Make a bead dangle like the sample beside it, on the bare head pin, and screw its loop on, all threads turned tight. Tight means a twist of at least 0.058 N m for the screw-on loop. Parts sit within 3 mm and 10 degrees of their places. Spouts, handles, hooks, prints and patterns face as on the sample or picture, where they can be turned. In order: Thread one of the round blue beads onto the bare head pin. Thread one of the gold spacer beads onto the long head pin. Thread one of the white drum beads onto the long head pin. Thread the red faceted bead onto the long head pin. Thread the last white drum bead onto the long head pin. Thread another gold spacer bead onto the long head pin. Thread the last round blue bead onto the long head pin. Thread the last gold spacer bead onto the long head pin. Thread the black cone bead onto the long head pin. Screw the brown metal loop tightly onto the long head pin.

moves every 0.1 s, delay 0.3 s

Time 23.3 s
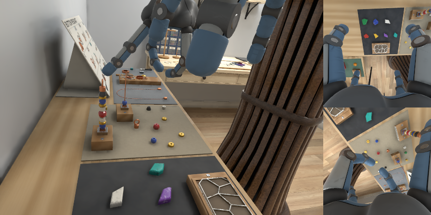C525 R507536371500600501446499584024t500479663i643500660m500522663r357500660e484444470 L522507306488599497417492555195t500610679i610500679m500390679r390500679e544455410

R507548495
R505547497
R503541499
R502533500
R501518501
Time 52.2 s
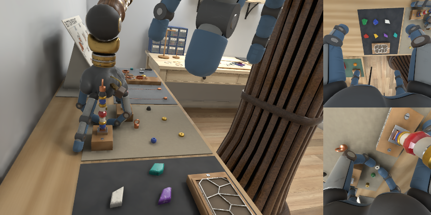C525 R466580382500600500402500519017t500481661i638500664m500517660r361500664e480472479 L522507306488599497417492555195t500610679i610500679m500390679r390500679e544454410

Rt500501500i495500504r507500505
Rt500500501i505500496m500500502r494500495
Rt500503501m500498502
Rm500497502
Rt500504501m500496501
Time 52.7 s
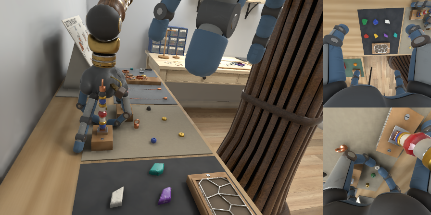C525 R466581382500600500402500519017t500481662i638500664m500518661r361500663e480472479 L522507306488599497417492555195t500610679i610500679m500390679r390500679e544454410

Rt500501500m500499499
Rt500502498i496500503m500496497r505500504
R501499500i493500506r508500506
R501496500t500503498i492500506r508500506
R501489500t500502499i492500506r507500505
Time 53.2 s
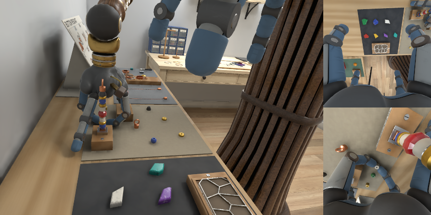C525 R466580382500600500402500519012t500484663i646500658m500515663r354500657e480472479 L522507306488599497417492555195t500610679i610500679m500390679r390500679e544454410

R502479501i492500506m500497499r505500504
R502467501i492500505r505500504
R503457502500501500500i492500505r505500504
R505452504500503500500m500497498r506500504e497478506
R507451507501505500500i497500502r507500504e498479507
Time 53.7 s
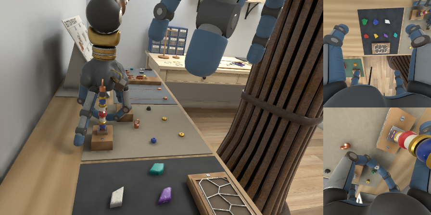C525 R466574382500600500402500519010t500484662i634500667m500514662r365500665e480470480 L522507306488599497417492555195t500610679i610500679m500390679r390500679e544454410

R510452510501507500500e499477511
R515456515500510499500e499473515
R520466521500514499500e499478520
R522475524500516500500e499483521
R521491523501515499500
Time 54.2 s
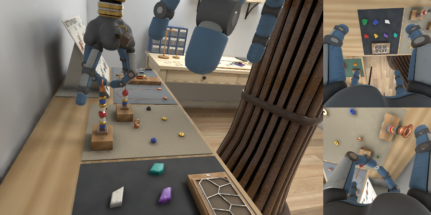C525 R470549386499600500404499528010t500484662i627500671m500514662r373500671e478455487 L522508306489599497417492555195t500610679i610500679m500390679r390500679e544454410

R515501516501511499500
R509505508501506499500
R505504502
R502501500
R501499500500500500500
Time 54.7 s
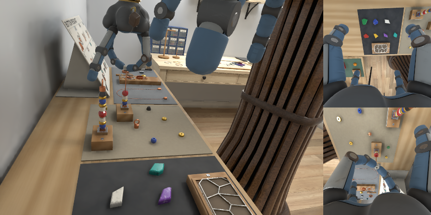C525 R479542397499600500414500550010t500484662i627500671m500514662r373500671e477446499 L522507306488599497417492555195t500610679i610500679m500390679r390500679e544455410

hold
R501500500
R501501500
R501502500
R501503500
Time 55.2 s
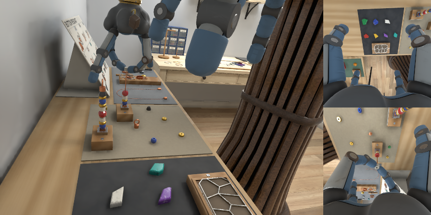C525 R479542397500600500414500551010t500484662i627500671m500514662r373500671e477447499 L522507306488599497417492555195t500610679i610500679m500390679r390500679e544455410

R501504500
R501505500
R501507500
R502512500
R502517500
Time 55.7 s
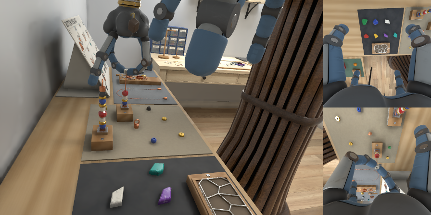C525 R478545398500600500414500551010t500484662i627500671m500514662r373500671e477448499 L522507306488599497417492555195t500610679i610500679m500390679r390500679e544455410

R502522500
R502522499
R502516499
R501509500
hold
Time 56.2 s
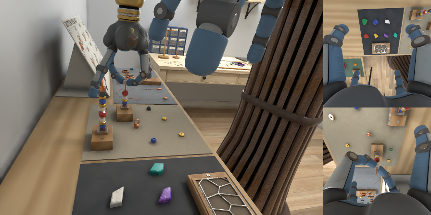C525 R479554398500600500414500551010t500484662i627500671m500514662r373500671e477453498 L522507306488599497417492555195t500610679i610500679m500390679r390500679e544455410

R501500500
R502499500
hold
Rt500501500m500498499
Rt500500499m500499500
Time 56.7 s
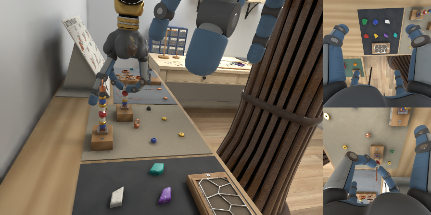C525 R478558398500600500414500551010t500484662i627500671m500514662r373500671e477456497 L522507306488599497417492555195t500610679i610500679m500390679r390500679e544455410

Rt500499500m500501500
Rt500498500m500502500
Rt500498500m500503500
Rt500497500m500503500
Rt500496500i508500495m500505500r492500495
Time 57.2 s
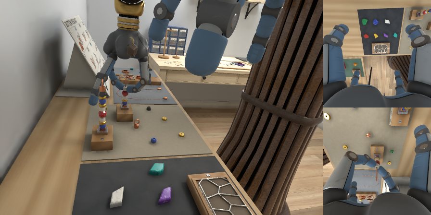C525 R479558398500600500414500551012t500483662i627500671m500515663r373500671e477456497 L522507306488599497417492555195t500610679i610500679m500390679r390500679e544455410

Ri513500491m500505500r487500491
Ri514500490r485500490
Ri511500491r488500492
R501492500i507500494
R501480500i505500496r497500497
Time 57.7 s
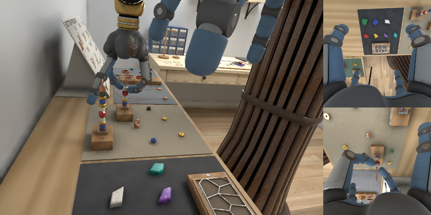C525 R479558398500600500414500551022t500479662i636500666m500521663r365500665e477456497 L522507306488599497417492555195t500610679i610500679m500390679r390500679e544455410

R501466500
R502455500r499500499
R512457500
R530471500r499500499
R544486500
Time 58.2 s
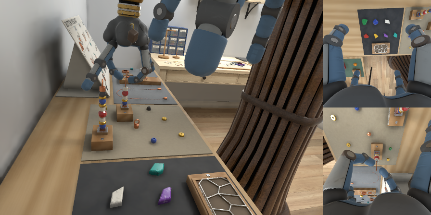C525 R478547398500600500414500551024t500478662i646500657m500522663r355500658e477451499 L522507306488599497417492555195t500610679i610500679m500390679r390500679e544455410

R551496500
R550509501
R544524501
R534537500
R523545500
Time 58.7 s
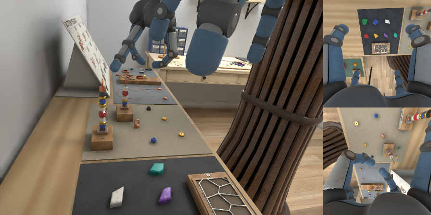C525 R498537398499600500414500551024t500478662i646500657m500522663r354500657e478441498 L522507306488599497417492555195t500610679i610500679m500390679r390500679e544455410

R515549500
R509550500
R506546500
R504538501
R502525500
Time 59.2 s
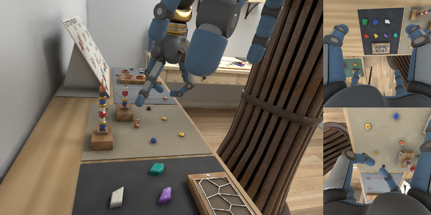C525 R511560399500600501414500551024t500478662i646500657m500522663r354500657e478452491 L522507306488599497417492555195t500610679i610500679m500390679r390500679e544455410

R501511500
hold
hold
hold
R501506500
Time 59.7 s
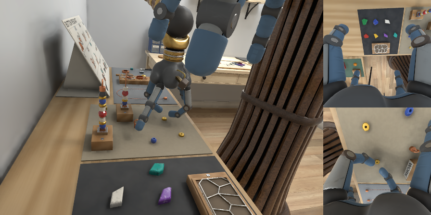C525 R512575399500600500414500551024t500478662i646500658m500522663r354500657e478463488 L522507306488599497417492555195t500610679i610500679m500390679r390500679e544455410

R501513500
R501514500
R501509500
R502504500
hold
hold
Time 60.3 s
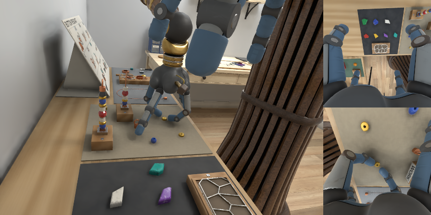C525 R512579399500600500414500551024t500478662i646500658m500522663r354500657e478466487 L522507306488599497417492555195t500610679i610500679m500390679r390500679e544455410

hold
Rt500502500m500498500
Rt500504500m500495500
Rt500504500
Rt500504500m500495500
R501500500t500504500m500495500
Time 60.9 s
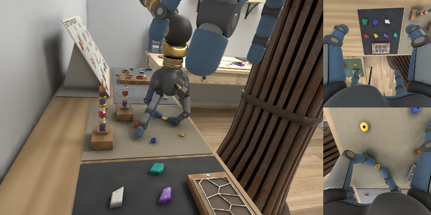C525 R512581399500600500414500551022t500479662i646500658m500521662r354500657e478466487 L522507306488599497417492555195t500610679i610500679m500390679r390500679e544455410

Rt500501500i499500501m500498499r501500501
Rt500502498i494500505m500496497r504500504
Ri493500506r507500506
Rt500503498i492500506m500495497r508500506
Ri492500506m500496498r508500506
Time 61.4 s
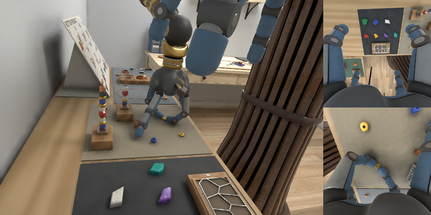C525 R512580399500600500414500551012t500484663i646500658m500516663r355500658e478466487 L522507306488599497417492555195t500610679i610500679m500390679r390500679e544455410

R501499500i492500506r508500506
R501498500i492500506r508500505
R501495500i492500505r508500505
R501486501i492500505r508500505
R500475500i492500505r507500504
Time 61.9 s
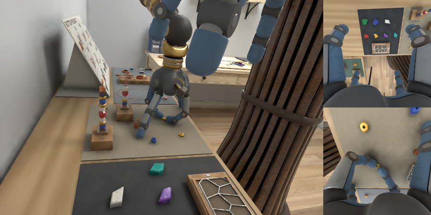C525 R512580399500600500414500551011t500485662i637500665m500515662r365500666e478466487 L522507306488599497417492555195t500610679i610500679m500390679r390500679e544455410

R499464499i492500505r507500504
R497457500i492500504r506500504
R492454500
R487454500
R480457499
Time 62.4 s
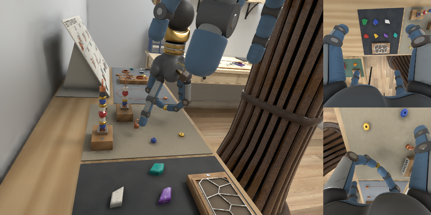C525 R511568399500600500414500551010t500485662i625500673m500515662r375500672e478460489 L522507306488599497417492555195t500610679i610500679m500390679r390500679e544455410

R473462499
R465469499
R460477499
R457486499
R459494499
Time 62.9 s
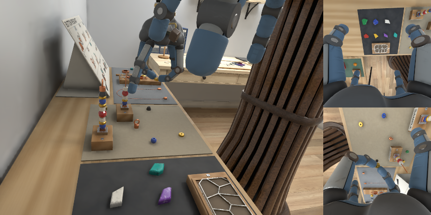C525 R500545398500600500414500551010t500485662i621500674m500515662r378500675e478445495 L522507306488599497417492555195t500610679i610500679m500390679r390500679e544455410

R471501499
R484505500
R495504500
R500501500
hold
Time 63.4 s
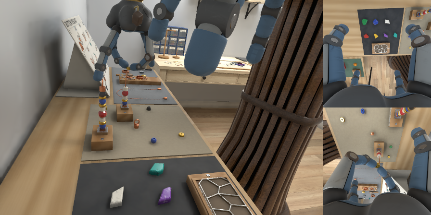C525 R480541398501600500414501551010t500485662i621500674m500515662r378500675e478444499 L522507306488599497417492555195t500610679i610500679m500390679r390500679e544455410

hold
R501500499
R501502499
R501503500
R502503500
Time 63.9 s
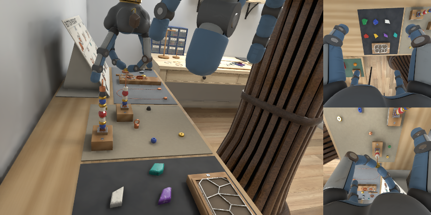C525 R479542398500600500414500551010t500485662i621500674m500515662r378500675e477445499 L522507306488599497417492555195t500610679i610500679m500390679r390500679e544455410

R502504500
R502506499
R501513499
R501519500
R501520500
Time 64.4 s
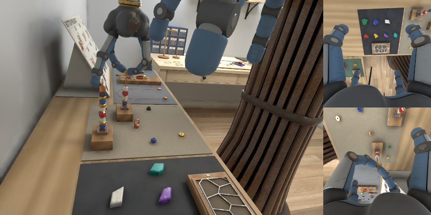C525 R479544398500600500414500551010t500485662i621500674m500515662r378500675e477446499 L522507306488599497417492555195t500610679i610500679m500390679r390500679e544455410

R502517500
R502510500
hold
hold
hold
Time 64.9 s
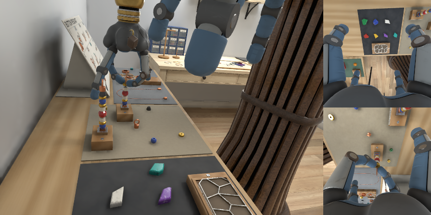C525 R479554398500600500414500551010t500485662i621500674m500515662r378500675e477452497 L522507306488599497417492555195t500610679i610500679m500390679r390500679e544455410

hold
Rt500501499m500498499
Rt500499500m500499500
Rm500501500
Rt500498500m500502500
Rt500495500i507500496m500506500r493500496
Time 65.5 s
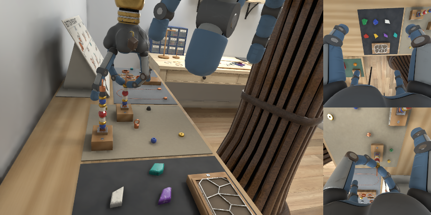C525 R479554398500600500414500551011t500485662i621500674m500515662r378500675e477452497 L522507306488599497417492555195t500610679i610500679m500390679r390500679e544455410

Rt500495501i516500491m500506501r485500490
Ri519500488m500505501r484500489
Ri516500489r484500489
R502493500i510500492r490500492
R502482499i506500495m500501500r493500494
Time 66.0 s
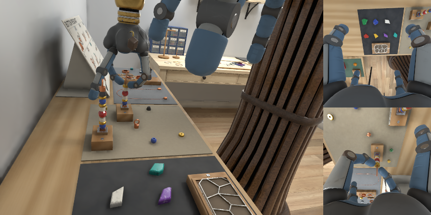C525 R479554398500600500414500551021t500479662i631500669m500520662r369500669e477452497 L522507306488599497417492555195t500610679i610500679m500390679r390500679e544455410

R503469498i504500497
R504459496r495500496
R509459490i501500499r495500496
R516468480500499500500
R523482470500498500500r496500497
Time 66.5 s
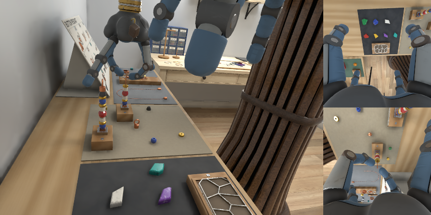C525 R479545397500600500414500551023t500479663i645500658m500522663r360500663e477448498 L522507306488599497417492555195t500610679i610500679m500390679r390500679e544455410

R527496463500497500500
R529509462501497500500
R528517464500497501500
R526524468
R523531472499498500500
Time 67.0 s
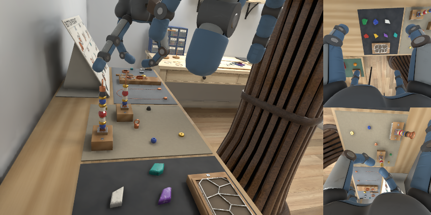C525 R490534383500600500412500548024t500479663i646500658m500522663r355500658e480442487 L522507306488599497417492555195t500610679i610500679m500390679r390500679e544455410

R518537477
R514542483499498500500
R510545488
R507545492
R504541496
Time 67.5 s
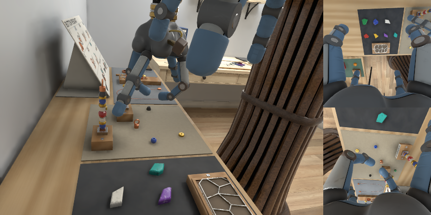C525 R501551368500600500411500545024t500479663i646500658m500522663r355500658e484451468 L522507306488599497417492555195t500610679i610500679m500390679r390500679e544455410

R502535499
R502524500
R501510501
hold
hold
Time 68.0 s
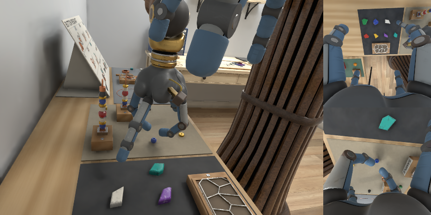C525 R504573364500600500410500544024t500479663i646500658m500522663r355500658e486465461 L522508306488599497417492555195t500610679i610500679m500390679r390500679e544455410

hold
hold
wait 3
R501507501
R501514501501500500500
R501514501
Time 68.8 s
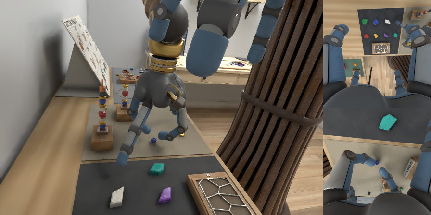C525 R504575364500600500410500544024t500479663i646500658m500522663r355500658e486467461 L522508306488599497417492555195t500610679i610500679m500390679r390500679e544455410

R501509501
R501505501
hold
Rt500499500
hold
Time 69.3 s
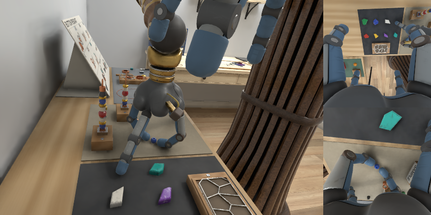C525 R504581365500600501410500544023t500479663i646500658m500522663r355500658e487470460 L522508306488599497417492555195t500610679i610500679m500390679r390500679e544455410

Rt500502500m500498500
Rt500504501m500496501
hold
Rt500504500m500495500
Rt500501499m500498499
Rt500503498i494500505m500496497r502500502
Ri492500506r506500505
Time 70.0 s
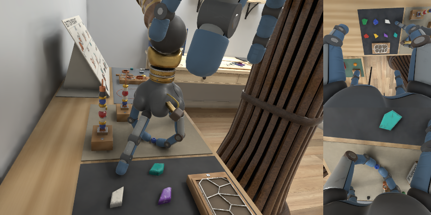C525 R504580365500600500410500544016t500482663i646500658m500518663r355500658e487470460 L522507306488599497417492555195t500610679i610500679m500390679r390500679e544455410

Ri492500506r507500506
Ri492500506r506500505
R501497501r505500504
R501494501i493500505
R501484501500497500500i492500505m500498499
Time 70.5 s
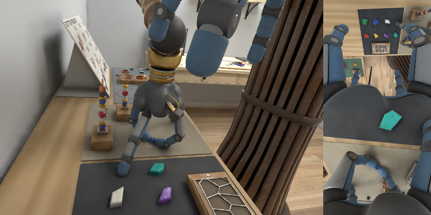C525 R504581365500600500410500544012t500484662i639500662m500516662r360500663e487470460 L522508306488599497417492555195t500610679i610500679m500390679r390500679e544455410

R500472501500494500500i493500505
R499460503500492500500
R497453507500490500500i496500503r501500501
R492451513500488500500
R488452518500488500500
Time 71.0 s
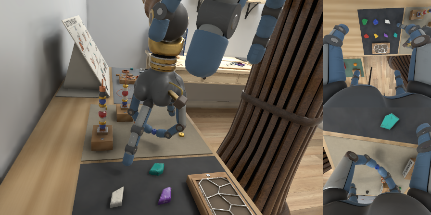C525 R503572365500600500408500539012t500484662i630500669m500516662r364500666e486466461 L522508306488599497417492555195t500610679i610500679m500390679r390500679e544455410

R482458524501488500500e492482528
R478465530501488499500
R474474536501488499500
R472482540501488500500
R471489540501489500500
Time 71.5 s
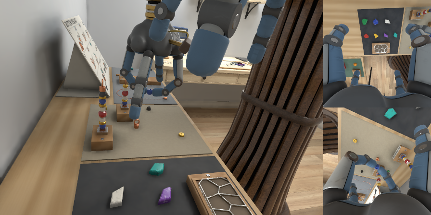C525 R496547374499600500401499517012t500484662i627500672m500516662r366500667e482451473 L522507306488599497417492555195t500610679i610500679m500390679r390500679e544455410

R473495538501490500500
R481502528500492500500
R489506516500495500500
R496505506
R500501501
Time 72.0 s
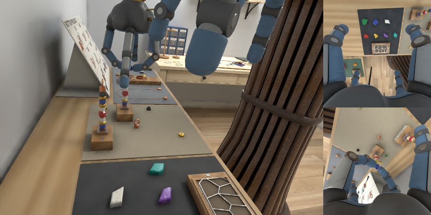C525 R481541395500600500400500496012t500484662i627500672m500516662r366500667e478446495 L522507306488599497417492555195t500610679i610500679m500390679r390500679e544455410

hold
hold
R502500500
R502502500501500500500
R502503500
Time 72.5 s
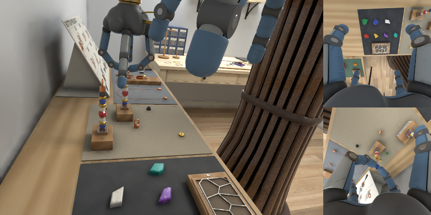C525 R479542397500600500400500493012t500484662i627500672m500516662r366500667e477447499 L522508306488599497417492555195t500610679i610500679m500390679r390500679e544455410

R501504500
R501505499
R502506499
R502510500
R502515500
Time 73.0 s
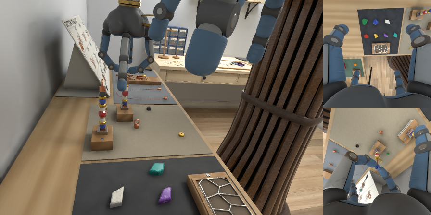C525 R478544398500600501400500493012t500484662i627500672m500516662r366500667e477448499 L522507306488599497417492555195t500610679i610500679m500390679r390500679e544455410

R502516500
R501514500
R501508500
hold
hold
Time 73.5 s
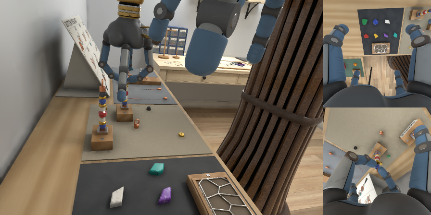C525 R479552398500600501400500493012t500484662i627500672m500516662r366500667e477452498 L522507306488599497417492555195t500610679i610500679m500390679r390500679e544455410

hold
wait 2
Rt500501500m500499500
Rt500500501m500499500
Rt500499500m500501500
Rt500498499m500502499
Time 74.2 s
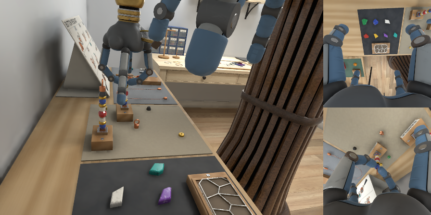C525 R478553398500600501400500493012t500484662i627500672m500516662r366500667e477453498 L522507306488599497417492555195t500610679i610500679m500390679r390500679e544455410

Rt500497499m500503499
Rt500497500m500503500
Rt500497501i508500495m500503501r495500496
Ri513500491r493500495
R502492500t500498501i515500489m500502501r491500492
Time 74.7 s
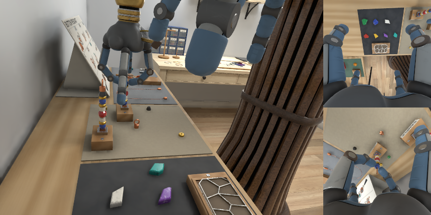C525 R478553398500600501400500493017t500481662i627500672m500519661r366500667e477453498 L522507306488599497417492555195t500610679i610500679m500390679r390500679e544455410

R502480500i511500491r492500493
R503467499i507500494r494500495
R507456497i504500496r496500497
R517457492500499500500i503500498
R531470485500498500500
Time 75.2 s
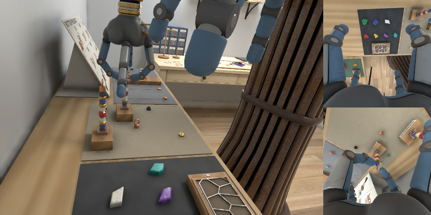C525 R479547398500600501400500493023t500478663i642500661m500521663r357500660e477451498 L522507306488599497417492555195t500610679i610500679m500390679r390500679e544455410

R542487480500498500500
R546499477500498500500
R547508477500497500500
R547515479500497500500
R544523480500498499500
